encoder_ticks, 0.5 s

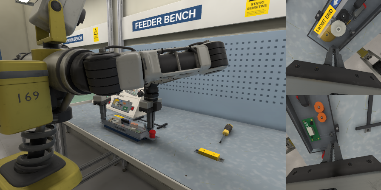R joints 101 42 -113 116 -89 72 -10, 381 -149 61, 0 0 -100, 99 -13 0, 8. L joints 111 36 -124 123 -87 63 10, 350 133 61, 0 0 -100, -94 -33 0, 8. Torso joints 426. Base. Camera -221 -506 343, 82 54 -20, 55 -83 0
3199,2521,759,3373,1030,2869,1939,8,3308,2459,637,3442,1062,2767,2158,8,426,0,0,2048

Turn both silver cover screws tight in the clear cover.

3188,2526,764,3374,1019,2870,2686,0,3287,2466,653,3439,1048,2781,1408,0,427,0,0,2048
